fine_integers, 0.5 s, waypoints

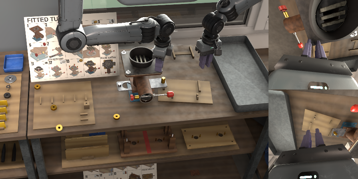R 98 -271 998, 0 0 -100, -24 97 0, 18. L 102 -71 1003, 0 0 -100, 90 -43 0, 18. Base. Camera -1114 289 2075, 71 -15 -69, -17 -98 4
9842,-27122,99806,3861,-31172,-1,1769,10178,-7065,100257,26542,16805,66,1783,0,0,0

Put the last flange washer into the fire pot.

9841,-27121,99808,3861,-31173,-1,1769,10163,-7149,99575,26542,16806,66,1203,-19,-6,0
